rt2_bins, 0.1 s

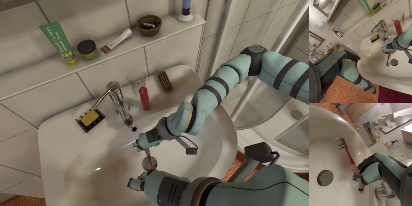R 592 -109 141, 26 -5 -96, 78 59 19, 12, tips 13 26 104, 18 50 105, 4 49 105. L 477 16 363, 0 0 -100, -100 0 0, 81, tips 13 10 103, 18 -89 104, 3 -90 105. Camera 461 45 701, 24 -48 -84, -94 -33 -7

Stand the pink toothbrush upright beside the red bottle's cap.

0 124 120 136 140 129 120 255 128 128 128 128 128 128 128 128 128 128 128 128 128 128 128 0 128 128 128 128 128 128 128 128 128
